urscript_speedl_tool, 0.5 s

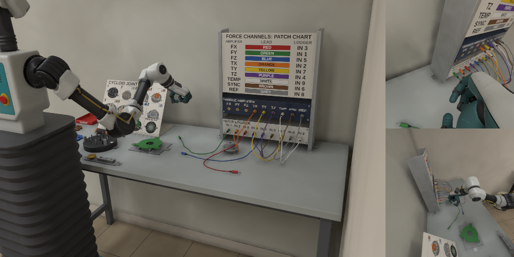R -81 510 1652, -5 95 31, 99 2 10, 10, tips 17 29 106, 18 64 108, 6 43 74, -10 40 66, -22 39 60. Base. Camera 736, -2 36 93, 100 5 0

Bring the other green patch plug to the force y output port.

speedl(in_tool([0.010, -0.002, 0.074, 0.02, -0.02, -0.07]), a=5)
rq_move(229)
set_thumb([0.000, 0.000, 0.000])
set_index([0.000, 0.000, 0.000])
set_middle([0.000, 0.000, 0.000])
set_ring([0.000, 0.000, 0.000])
set_little([0.000, 0.000, 0.000])
set_base([0.000, 0.000, 0.000])
